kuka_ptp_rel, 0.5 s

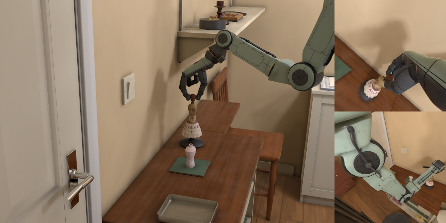R joints 22 12 99 18 -79 -29, 620 -139 214, 0 -1 -100, 99 14 0, 18, tips 20 38 148, 30 76 150, 7 74 149, -14 52 67. Torso joints 830. Camera 219 1504 713, 28 -90 -32, -95 -30 1

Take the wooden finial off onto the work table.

PTP_REL {A1 2.40, A2 3.11, A3 -3.49, A4 7.68, A5 -5.19, A6 -13.58}
GRIP(3.0)
